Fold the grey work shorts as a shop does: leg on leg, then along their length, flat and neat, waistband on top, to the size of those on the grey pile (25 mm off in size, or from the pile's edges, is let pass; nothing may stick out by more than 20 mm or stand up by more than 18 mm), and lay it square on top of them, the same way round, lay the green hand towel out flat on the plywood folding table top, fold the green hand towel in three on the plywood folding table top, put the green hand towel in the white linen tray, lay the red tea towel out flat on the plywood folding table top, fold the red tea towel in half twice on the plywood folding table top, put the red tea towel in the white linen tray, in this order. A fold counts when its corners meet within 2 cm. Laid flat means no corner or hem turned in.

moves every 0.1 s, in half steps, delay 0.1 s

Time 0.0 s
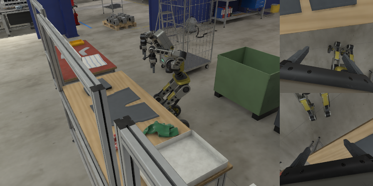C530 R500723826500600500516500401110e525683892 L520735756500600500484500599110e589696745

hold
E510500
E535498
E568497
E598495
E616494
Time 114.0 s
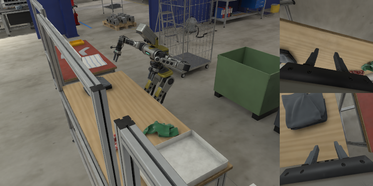C530 R412744853464591479450500587050e431706936 L512754743463591480549501413050e600727749

B500500526
L501500498 B499500533
R500500497 B499500539
B499500545
B500500552
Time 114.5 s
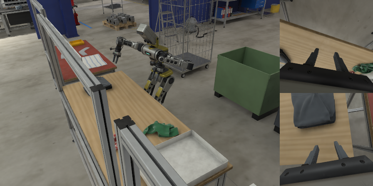C530 R413744839466591475441500581050e423706924 L524754741466591476558501419050e612727757

B500500558
B500500562
L501500502 B500500566
B500500571
L502500499500498500500 B500500575
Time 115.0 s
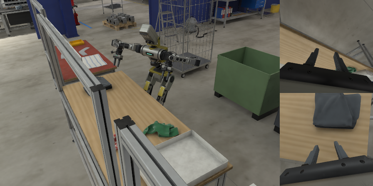C530 R420744812473591468425500566050e411706897 L551754742472591469575501434050e633727778

R502500499 B500500577
B500500579
B500500581
B500500582
B500500582
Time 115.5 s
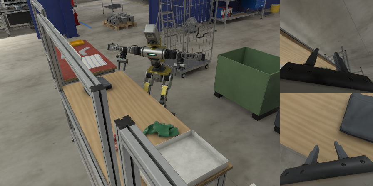C530 R440744781483591461408500540050e406706859 L585754753483591462592501460050e652727811

B500500581
B500500580
B500500578
B500500575
B500500572
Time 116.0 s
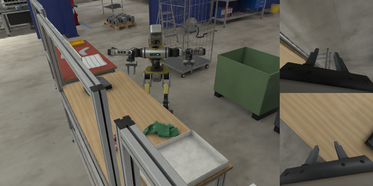C530 R468744756496591458400500510050e412706819 L616754774495591458600501491050e661727850

B500500568
B500500564
B500500559
L498500499 B500500554
B500500548
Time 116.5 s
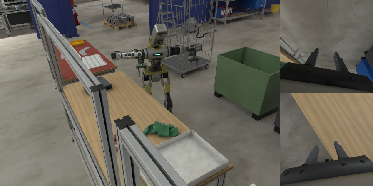C530 R497744742507591459401500484050e426706790 L635754798506591458599501516050e659727883

R498500499 B500500541
B500500535
B500500528
R499500502 B500500521
B500500513
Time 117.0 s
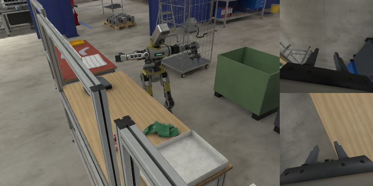C530 R514744738513591460405500470050e438706774 L642754813512591460595501530050e654727902

R497500501 L499500497500502500500 B500500506
B504500501
B511500499
B519500500
B528500500
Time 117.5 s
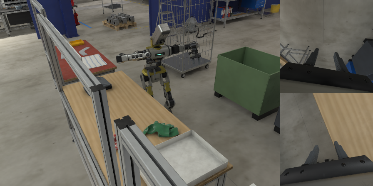C530 R518744736514591460406500467050e440706770 L644754815513591460595501533050e654727903

R501500498 B537500500
B544500500
B550500500
B556500500
B560500500
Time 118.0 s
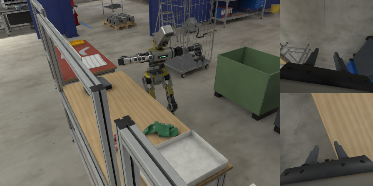C530 R525744716514591460406500467050e447706750 L651754794513591460595501533050e661727883

B564500500
B567500500
B568500500
B568500500
B567500500
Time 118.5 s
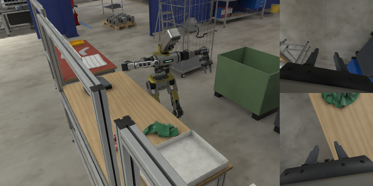C530 R537744682514591460406500467050e459706716 L663754760513591460595501533050e673727849

B565500500
B562500500
B557500500
B552500500
B546500500
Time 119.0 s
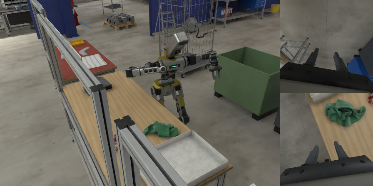C530 R549744649514591460406500467050e471706683 L675754727513591460595501533050e685727815

B539500500
B532500500
B524500500
B515500500
hold
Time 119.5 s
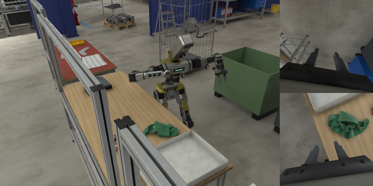C530 R556744629514591461406500467050e478706664 L682754708513591460595501533050e692727796

B501500497
B501500491
B503500483
B505500475
R498500499 B506500469
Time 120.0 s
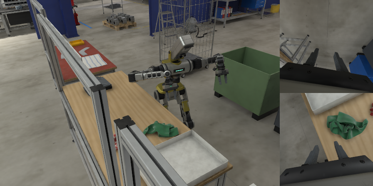C530 R553744628513591460405500470050e476706664 L681754703512591460595501530050e694727791

B507500462
B508500456
L499500497 B510500450
B511500444
R498500499 B511499438
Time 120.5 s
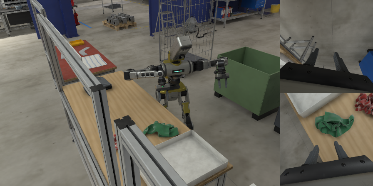C530 R536744629507591458401500485050e465706676 L674754683506591458599501515050e700727767

R498500501 B511499434
R498500502500502500500 B512499430
L500500500 B513499427
B514499424
B514499421
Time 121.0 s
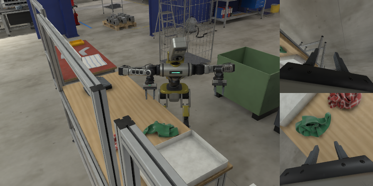C530 R507744636495591458401500512050e451706700 L655754652495591458599501489050e702727727

B515499419
B515499418
B515499418
B514499419
B514499420
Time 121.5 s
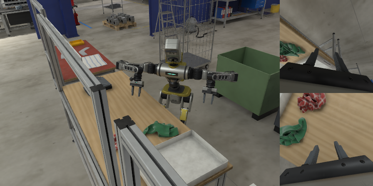C530 R476744653483591462409500542050e444706732 L622754623482591462591501459050e690727680

B514499421
B514499422
B513499425
B513499429
B512499434
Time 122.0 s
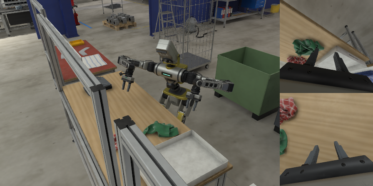C530 R454744679472591469426500567050e446706764 L583754607472591469574501433050e665727640

B511499438
B510500443
B509500448
R501500499 B508500454
B507500460
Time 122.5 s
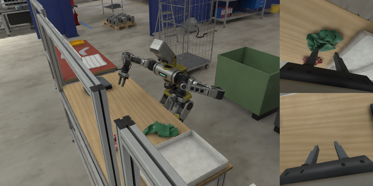C530 R442744703465591476443500582050e454706787 L551754602465591477557501418050e639727616

B506500467
L503500500 B505500474
B504500482
R500500497 B502500489
R500500497500498500500
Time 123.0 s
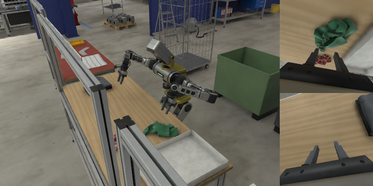C530 R438744715463591480453500588050e460706797 L536754603463591481547501412050e624727606

hold
hold
hold
E502500
E512500
E525500
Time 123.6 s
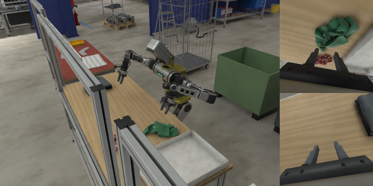C530 R438744716463591480453500588050e460706798 L534754603462591481546501411050e623727606

E531500
hold
hold
hold
hold
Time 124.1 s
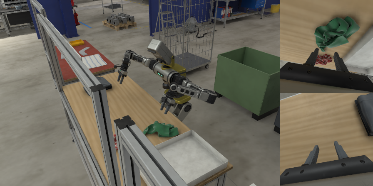C530 R438744716463591480453500588050e460706798 L534754603462591481546501411050e623727606

hold
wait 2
L505504477510500498500
L510510454518502498497
L512514446523502496500
L512516446521502495500
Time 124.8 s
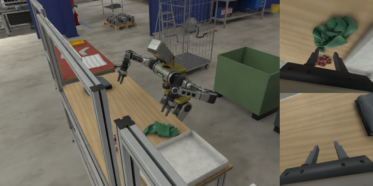C530 R438744716463591480453500588050e460706798 L535755596463592490545509411047e624727607

L509518449521502495500
L511520450523502496500
L511524453527502495500
L510528454528502493497
L511532459527504495500
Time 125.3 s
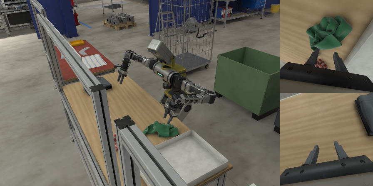C530 R438744716463591480453500588050e460706798 L538761582468594513544527415047e621725604

L511536464528504496500
L512542470527504495500
L509550473521506495500
L506554481518506495500
L504550487517506494500
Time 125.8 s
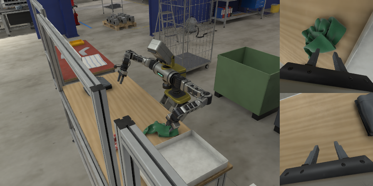C530 R438744716463591480453500588050e460706798 L541773573473589538542546422044e613723599

L503530491511504497500
hold
L501500501
hold
L500502500
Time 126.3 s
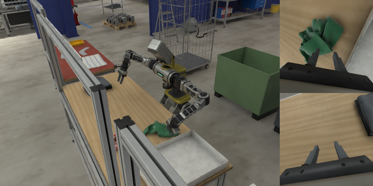C530 R438744716463591480453500589050e460706798 L542778572476586544541550424044e608723596

L499512499
L500524497
L500528497
L501528499499500499500
L501528499
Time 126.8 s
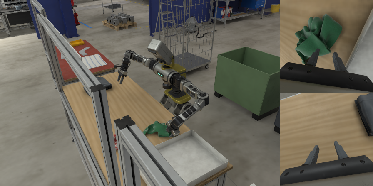C530 R438744716463591480453500588050e460706798 L542783572476587544541550424044e607723596

L500528497
L500518497
hold
hold
L497496503499500501493
